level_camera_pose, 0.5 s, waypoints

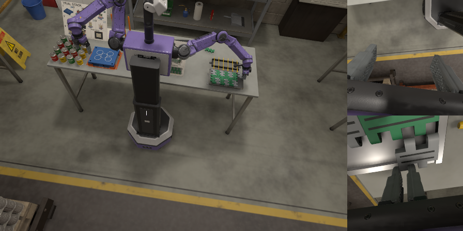R 726 1455 1267, 21 98 -3, 12 0 99, 13. L -571 1169 1208, 0 100 0, 91 0 -41, 94. Base. Camera 1525, 6 86 50, 100 -7 0
R682864567521598497512500599013 L357792552500600500591500459094 B500500500

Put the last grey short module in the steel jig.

R679865567522598497513500599000 L357792552500600500591500458094
